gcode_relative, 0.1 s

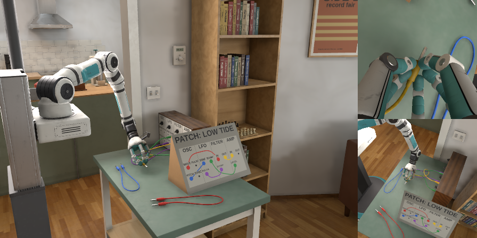R 487 125 62, 4 -70 -71, -94 23 -27, 17, tips 0 -16 146, 15 -5 146, 9 13 147, -9 15 147, -15 -7 147. Base. Camera -113 -1311 735, 48 83 -27, 86 -50 -1

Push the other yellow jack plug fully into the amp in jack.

G91 G1 X7.4 Y-1.7 Z3.6 A0.1 B-0.3 C4.1 S15.7
M100 (little) 1.2 1.6 -1.9
